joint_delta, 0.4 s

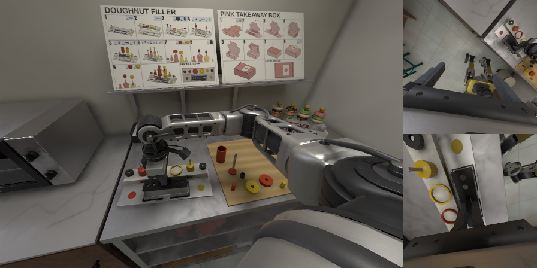R joints 72 37 -79 107 -103 95 10, 411 -123 87, 0 0 -100, -86 51 0, 11. L joints 160 39 -119 94 -38 107 -131, 330 200 468, 0 0 -100, 0 -100 0, 110. Torso joints 437. Base. Head -38 36. Camera 110 -53 486, 64 -49 -59, -61 -79 0

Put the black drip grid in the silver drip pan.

R482497488491479480498489 B500500500 E500500
